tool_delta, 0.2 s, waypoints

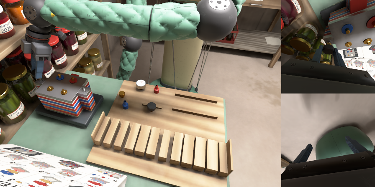R -107 1243 956, 45 87 20, -10 -18 98, 110. L -371 435 500, -33 90 -27, 63 0 -78, 35. Base. Camera 1441, 0 74 67, 100 1 0

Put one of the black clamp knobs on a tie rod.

R500500500500500500500 L503499501500500500495 B500500500
